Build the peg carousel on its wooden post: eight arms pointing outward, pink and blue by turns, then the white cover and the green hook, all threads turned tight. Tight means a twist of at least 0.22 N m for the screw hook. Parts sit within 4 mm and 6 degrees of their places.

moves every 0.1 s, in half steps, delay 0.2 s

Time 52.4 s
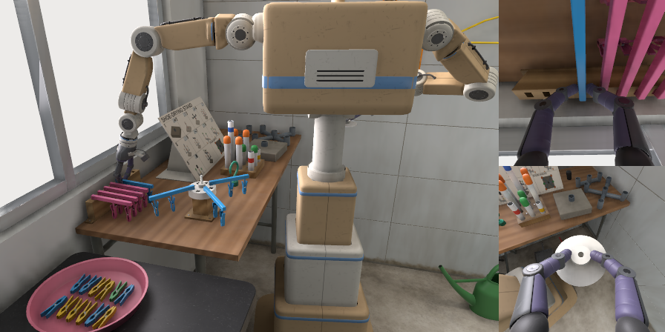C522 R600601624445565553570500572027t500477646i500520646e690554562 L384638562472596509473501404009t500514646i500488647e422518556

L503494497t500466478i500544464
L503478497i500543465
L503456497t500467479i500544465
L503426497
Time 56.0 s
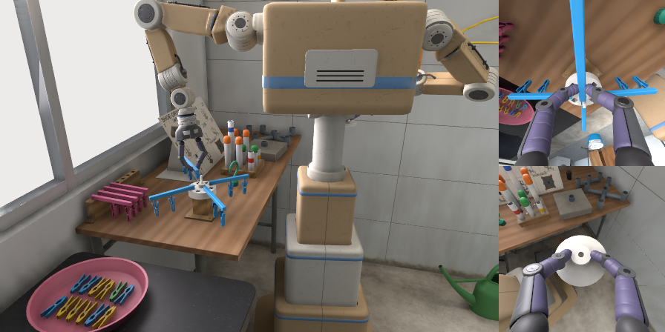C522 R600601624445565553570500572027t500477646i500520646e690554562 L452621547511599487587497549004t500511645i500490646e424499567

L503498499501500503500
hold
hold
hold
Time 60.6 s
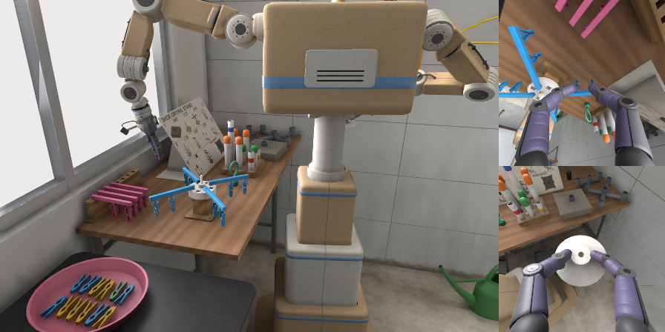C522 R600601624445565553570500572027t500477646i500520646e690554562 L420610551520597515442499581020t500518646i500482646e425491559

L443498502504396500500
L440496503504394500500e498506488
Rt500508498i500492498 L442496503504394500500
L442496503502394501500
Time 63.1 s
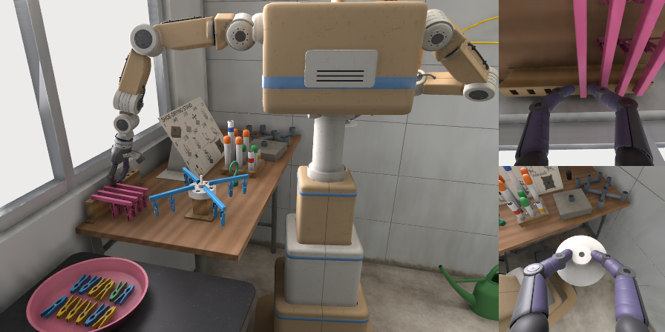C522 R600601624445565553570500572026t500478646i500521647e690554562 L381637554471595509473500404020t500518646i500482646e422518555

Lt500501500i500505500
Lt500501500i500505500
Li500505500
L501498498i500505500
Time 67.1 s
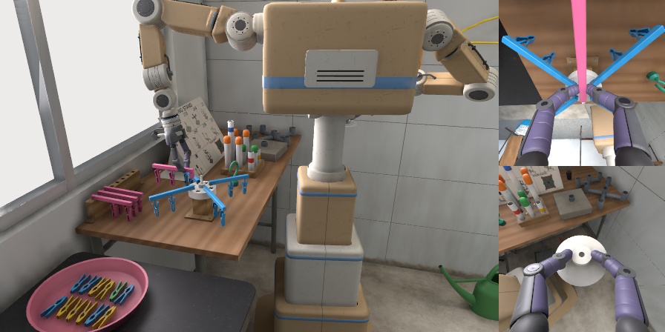C522 R600601624445565553570500572026t500478646i500521647e690554562 L446620540521597492529501596004t500512645i500491646e424497563

hold
hold
hold
L502500496
L502504494
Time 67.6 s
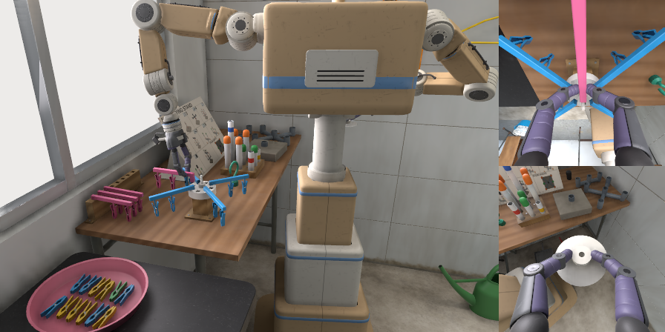C522 R600601624445565553570500572026t500478646i500521647e690554562 L446622540521598492528502596004t500512645i500491646e423500562

L502506494498498499500
L502506496
L501506498500500500500
L503508499
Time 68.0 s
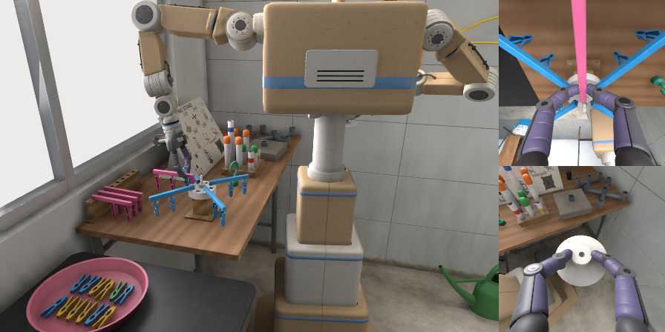C522 R600601624445565553570500572026t500478646i500521647e690554562 L446623539521597492527502596004t500512645i500491646e423502561

L503508499
L501506498
L501506498
L503506497
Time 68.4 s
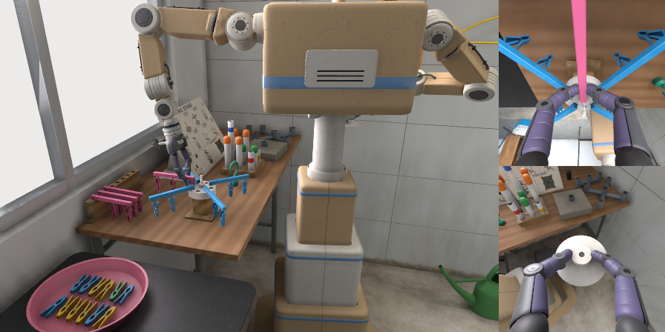C522 R600601624445565553570500572026t500478646i500521647e690554562 L446626539521597492527502596004t500512645i500491646e423504561

L503506497
L501506498
L501506498
hold
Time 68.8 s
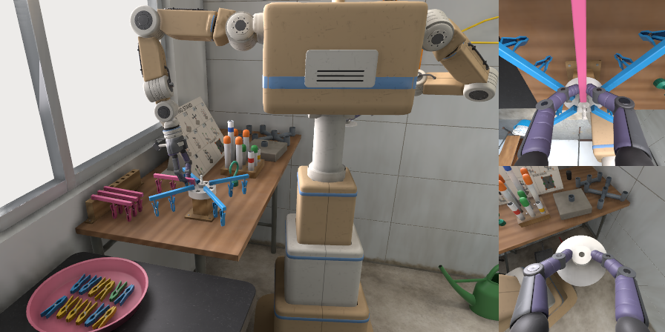C522 R600601624445565553570500572026t500478646i500521647e690554562 L446627539521597492527502596005t500512645i500491646e422505560

hold
hold
L502502496
L501508498t500476487i500536476
L501510498t500491497i500514494
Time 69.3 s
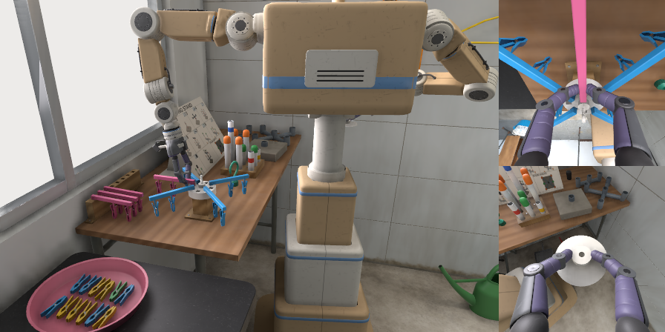C522 R600601624445565553570500572026t500478646i500521647e690554562 L446628539521597492527502596004t500512645i500491646e422506560

L503510499t500501500i500499500
L503506499t500503500i500497500
Lt500504500i500496500
hold
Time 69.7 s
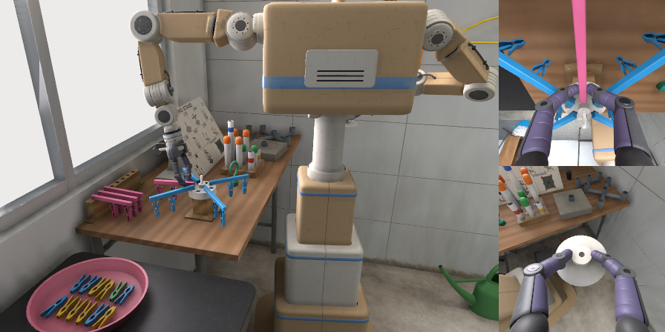C522 R600601624445565553570500572026t500478646i500521647e690554562 L446631539521597492527502596008t500514645i500489646e422508559

L501494498t500501500
L501472498502502501500i500496500
L499446497503504499500
L490420498503496499500t500501500i500497500
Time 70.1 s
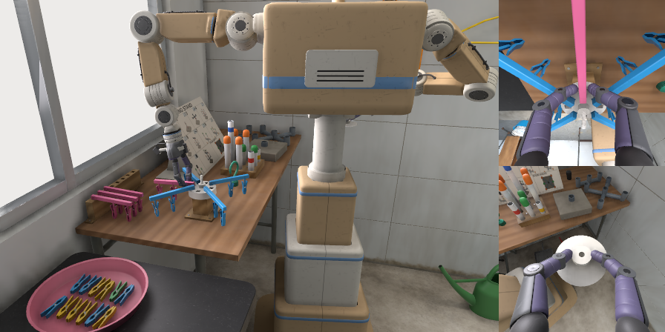C522 R600601624445565553570500572026t500478646i500521647e690554562 L446630539521597492527502596014t500517645i500486646e422509559

L479410498503480497500i500498500
L463426499503454497500
L449454502502430496500
L434476502502410494500
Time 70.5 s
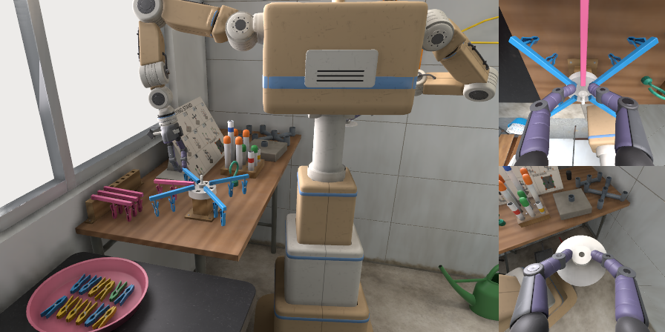C522 R600601624445565553570500572026t500478646i500521647e690554562 L442614540522597496519500598019t500518645i500483646e424496564

L428490502504400495500
L428498502504396495500
L431498503503398497500
L431498503503396497500
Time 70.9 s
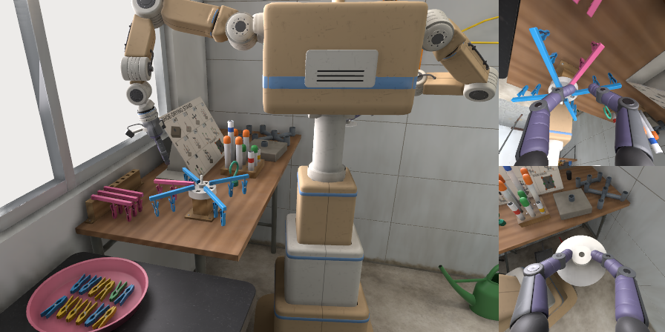C522 R600601624445565553570500572026t500478646i500521647e690554562 L428610541523597512455499589019t500518645i500482646e424494560

L431498503504394500500
L433498504506396501500
L433498504506396501500
L432498506504396500500
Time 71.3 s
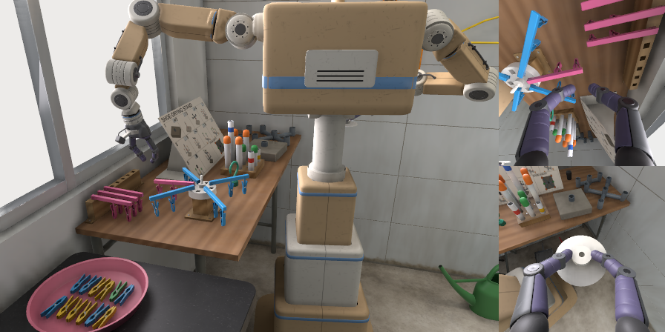C522 R600601624445565553570500572026t500478646i500521647e690554562 L413610543509596527406500534019t500518645i500482646e423501555

L430498505504394502500
L432496506506396502500
L434498507505398504500
L434506507503400503500
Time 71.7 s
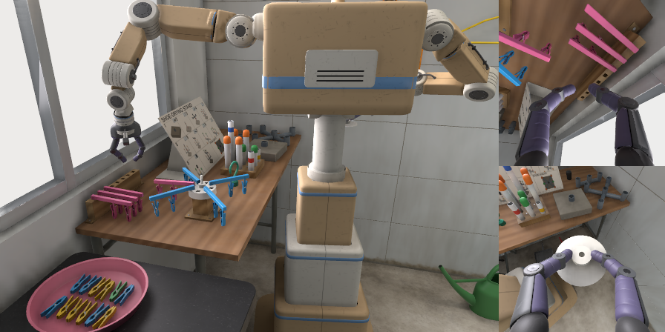C522 R600601624445565553570500572026t500478646i500521647e690554562 L397611544487595529408500460019t500518645i500482646e422502553

L440520507503408503500
L452548506503426503500
L466570503501448503500
L482570501499470502500
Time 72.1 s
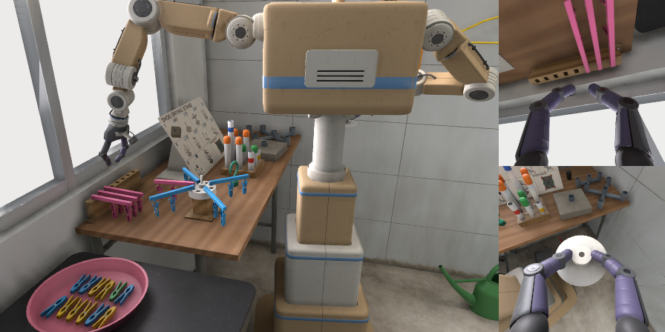C522 R600601624445565553570500572026t500478646i500521647e690554562 L383614546469594516455501411019t500518645i500482646e423499553

L496550498500488500500
Rt500506498i500489496 L503526497500496500500
L503508497
hold
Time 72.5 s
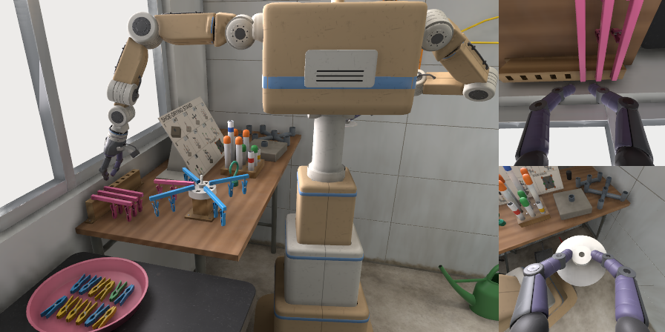C522 R600601624445565553570500572026t500478646i500521647e690554562 L379627546466594510473501404019t500518645i500482646e422510554

hold
hold
L501514498
L501532498
L502538496499500502500
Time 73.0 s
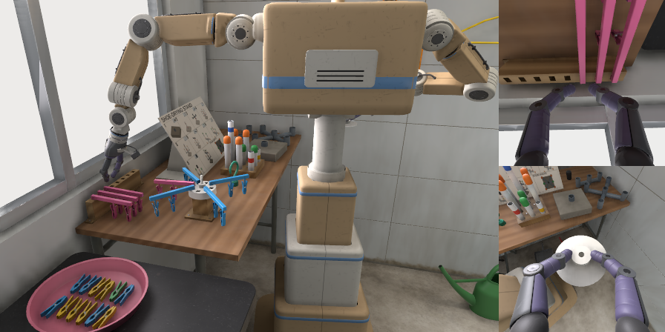C522 R600601624445565553570500572026t500477646i500521647e690554562 L379628546466594510473500404019t500518645i500482646e422511554

L502534496
L503528499
L503520499t500496500i500504500
L503510499
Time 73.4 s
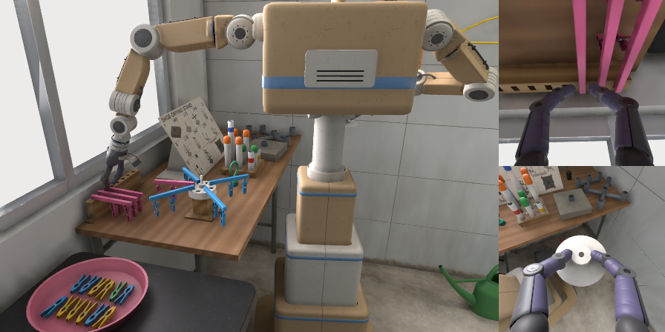C522 R600601624445565553570500572026t500477646i500521647e690554562 L379636546466593510473500404019t500518645i500482646e422519554

Li500504500
Lt500496500i500504500
Lt500501500i500504500
Li500504500
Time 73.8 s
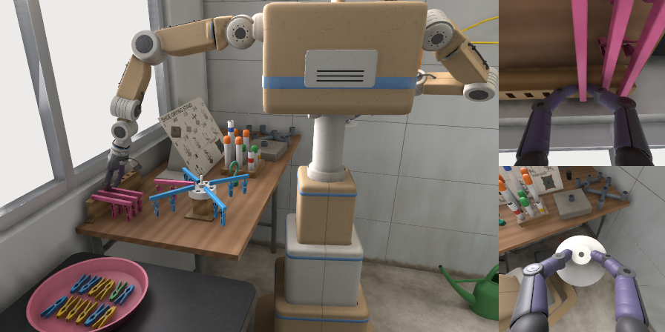C522 R600601624445565553570500572026t500477646i500521647e690554562 L379639546465593509473500404013t500515646i500486646e423523554

Lt500501500i500501500
Lt500486495i500518492
Lt500474487i500534478
Lt500467479i500544465
L502494496t500468480
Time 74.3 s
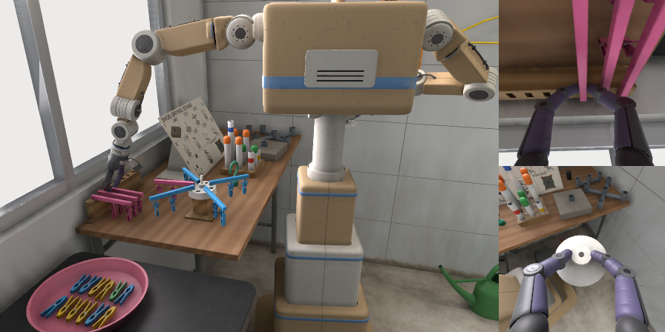C522 R600601624445565553570500572026t500477646i500521647e690554562 L379639546465593509473500404008t500514645i500490646e423522554

L503476497
L503452497
L503420497
L503396499
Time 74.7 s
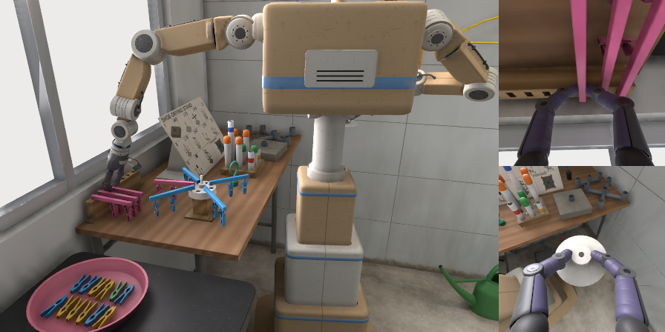C522 R600601624445565553570500572026t500477646i500521647e690554562 L379637546465593509473500404005t500512644i500490646e422521554

L507376505500502500500
L515374511501506498500e520376489
L530398526501512498500
L546436544500518496500
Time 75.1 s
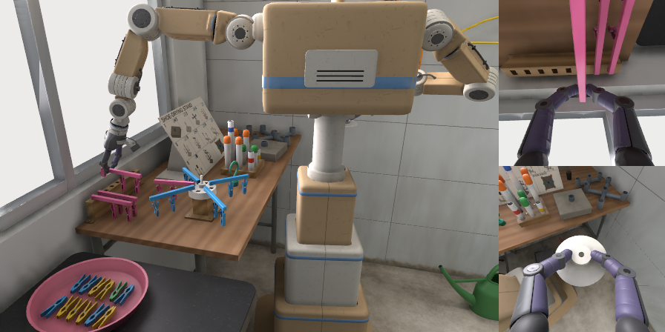C522 R600601624445565553570500572026t500477646i500521647e690554562 L380618546465593509473499404005t500512644i500490646e423501553

L566466563498526495500
L578488577500530496500
L571496567500528496500
L553498549499520497500
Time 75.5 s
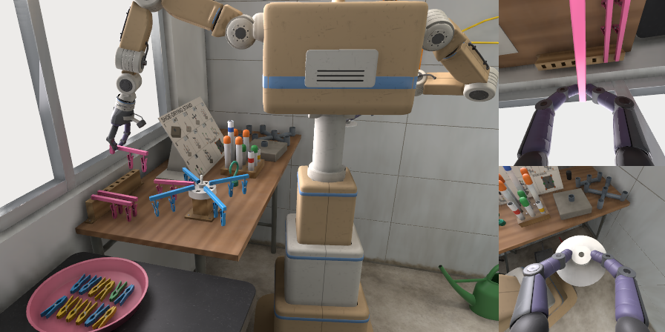C522 R600601624445565553570500572026t500477646i500521647e690554562 L389603555468594513461500408005t500512644i500490646e427483553

L527496523499512497500
L510496507501504498500
hold
L502498496
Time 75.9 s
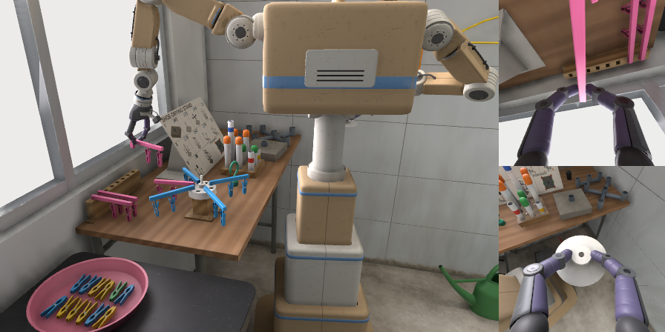C522 R600601624445565553570500572026t500477646i500521647e690554562 L400602567472595517447500415005t500512644i500490646e429480555

B500499501
B500493508
B501482521
B503468536
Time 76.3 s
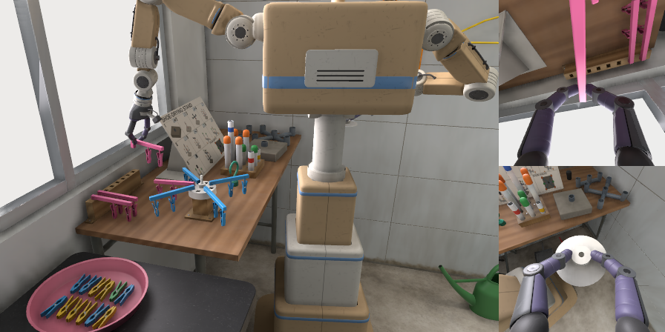C522 R600601624445565553570500572026t500477646i500521647e691554562 L400603567473595517447500415005t500512644i500490646e429480555

B505456549
B506447558
B507440567
B507437570
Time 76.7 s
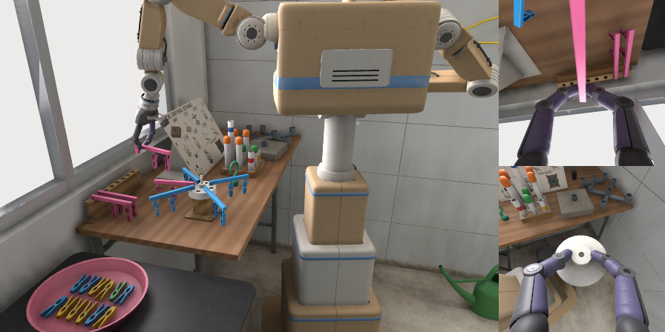C522 R604601627441565548563500578026t500477646i500521646e701553573 L411602551471595514456500410005t500512644i500490646e441479543

B507437571
B507441567
B506447560
B504457548
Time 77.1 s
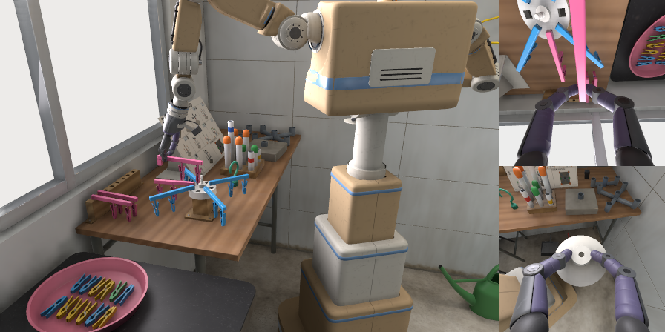C522 R613601636432565535545500589026t500477646i500521646e717554603 L438602522469595509475500403005t500512644i500490646e469480520

B503468536
B502482520
hold
hold
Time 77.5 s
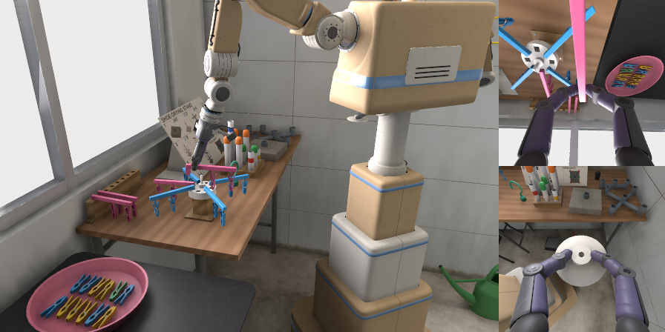C522 R618601644428565524532500595026t500477646i500521646e725554626 L462602506467594504489500401005t500512644i500490646e492480507

hold
hold
hold
hold
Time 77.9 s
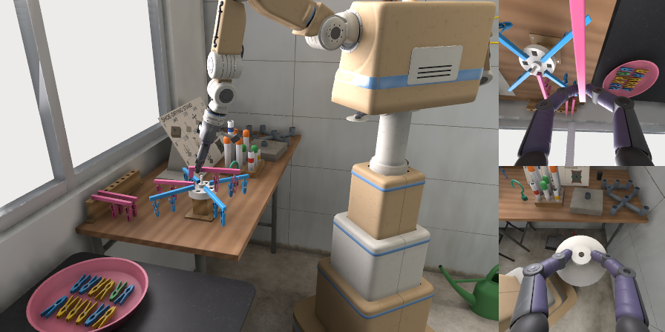C522 R616601644428565523531500595026t500477646i500521646e726554628 L463603504468595503491500400005t500512644i500490646e494480506

hold
hold
hold
hold
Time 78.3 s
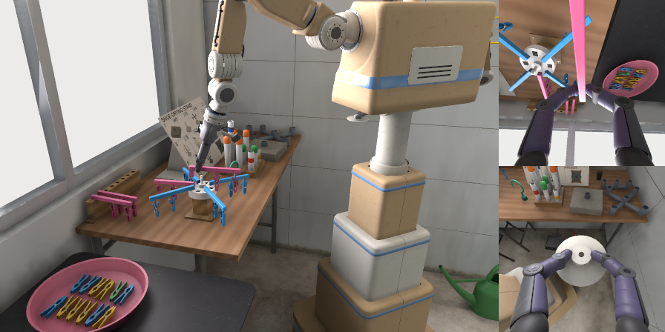C522 R617601644428565523531500595026t500477646i500521646e726554628 L463602504468595503490500400005t500512644i500490646e494480506

L511496520500506500500
L520496545500514500500
L529498574499522497500
L537500592500528496500
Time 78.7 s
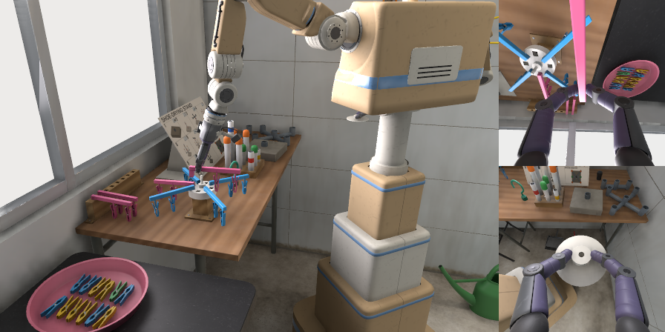C522 R617601644428565523531500595026t500477646i500521646e726554628 L464602506468595504489500401005t500512644i500490646e494480507

L536510594500526496500
L531528581500520496500
L522560555503508497500
L514584532505496498500
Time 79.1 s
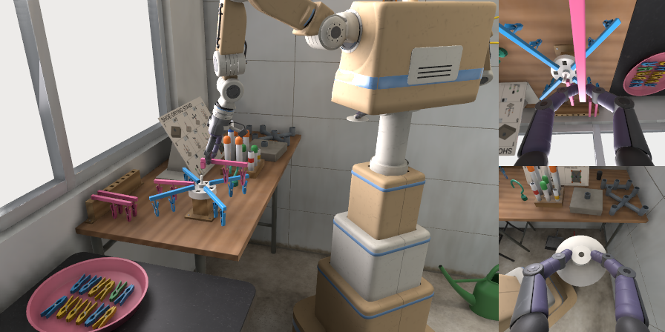C522 R617601644428565523531500595026t500477646i500521646e726554628 L470604523471595509472500404005t500512644i500490646e493480509

L508576512503492497500
L506554502503492499500
L503528499
L503508499
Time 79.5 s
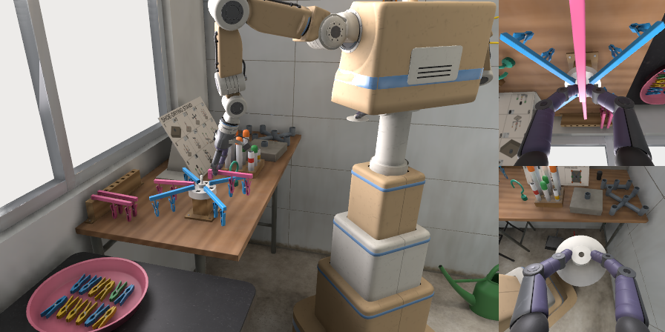C522 R617601644428565523531500595026t500477646i500521646e726554628 L473619532474596511471503404005t500512644i500490646e487496508

hold
hold
hold
L503500499
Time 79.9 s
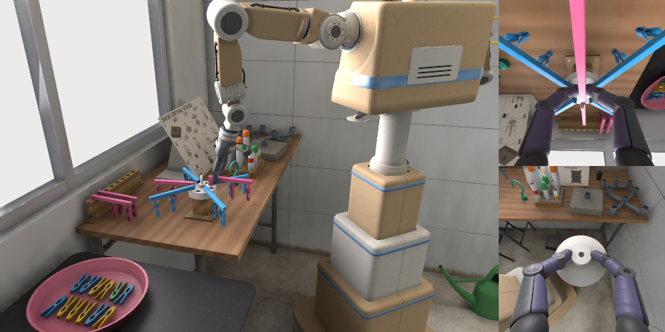C522 R617601644428565523531500595026t500477646i500521646e726554628 L473623532473596511473503404005t500512644i500490646e487501507

L501504503498500499500
L503506503
L504506502
L503506499
L503508499
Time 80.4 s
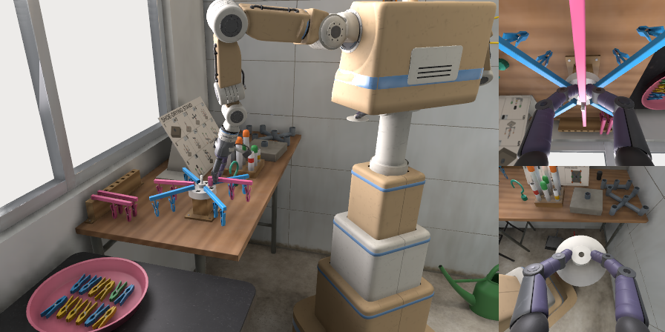C522 R617601644428565523531500595026t500477646i500521646e726554628 L473624532474596510473503404005t500512644i500490646e486502507

L503508499
L503508499
L503506499
L503506499
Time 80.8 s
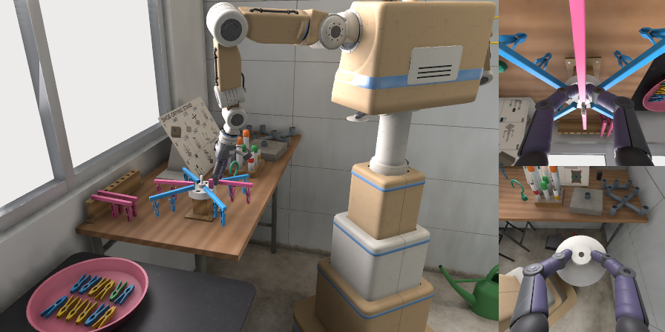C522 R617601644428565523531500595026t500477646i500521646e726554628 L473626533474596510473503404005t500512644i500490646e486505507

L503506499
hold
hold
hold
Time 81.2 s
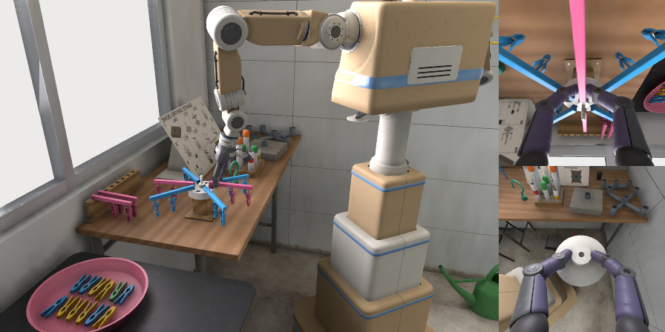C522 R617601644428565523531500595026t500477646i500521646e726554628 L473628533474596510473503404005t500512644i500490646e486507507

L503502499
L503508499t500476487i500536476
L501510498t500491496i500514494
L501508498t500501500i500499500
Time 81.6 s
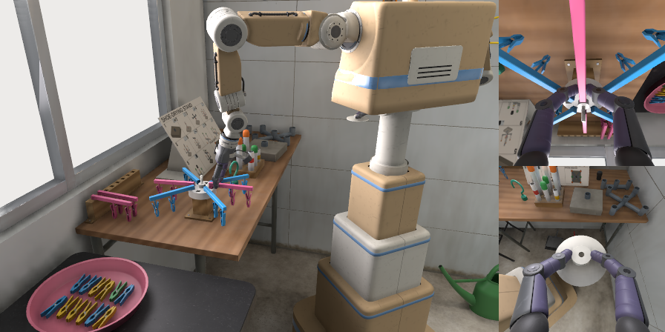C522 R617601644428565523531500595026t500477646i500521646e726554628 L473629533474596510473503404005t500512644i500490646e486508507

L503504499t500503500i500497500
Lt500504500i500496500
Li500498500
L503494499
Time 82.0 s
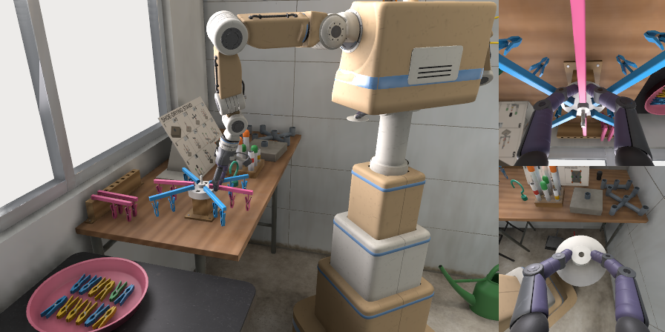C522 R617601644428565523531500595026t500477646i500521646e726554628 L473631532474596510473503404010t500515645i500488646e486510507

L503474499500502500500i500497500
L501448498497506501500t500501501
L492420503498510504500i500497501
L482406507499512506500t500501501
